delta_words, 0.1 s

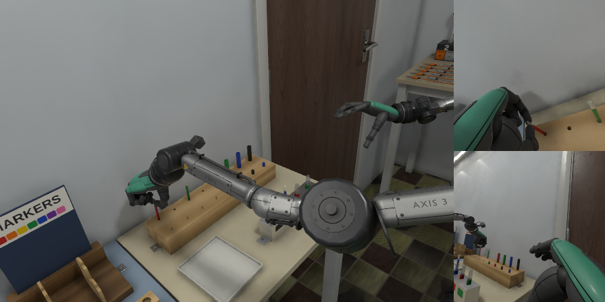R 327 469 855, -78 53 -34, -62 -70 35, 96, tips 15 -12 123, 21 106 124, 4 106 125, -13 107 122, -28 104 102. L -233 515 631, -10 99 5, 86 11 -49, 0, tips 17 -35 106, 19 -54 108, 6 -44 73, -10 -41 65, -21 -40 58. Base. Camera 610, -5 51 86, 100 10 0

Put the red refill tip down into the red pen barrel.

R right 0t500500500i500500500r500500500 L right 0t500499500i500501500m500500499r500500499l500500499 B500500500
